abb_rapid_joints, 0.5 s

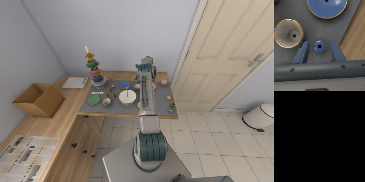R joints 29 70 -15 47 40 84 46, 641 -288 880, 3 50 -87, 100 -6 0, 46. Torso joints 543. Base. Head -31 48. Camera -9 109 1554, 58 -35 -74, -52 -86 0
MoveAbsJ [29.0,69.8,-15.4,47.2,39.6,84.5,45.6], vmax, fine, tool0;
g_MoveTo 45.6;
Set_torso [543.4];
Set_base [0.0,0.0,0.0];
Set_head [-31.0,47.6];

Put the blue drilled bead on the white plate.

MoveAbsJ [29.2,72.1,-14.9,47.5,39.8,81.9,44.3], vmax, fine, tool0;
Set_head [-30.9,47.6];
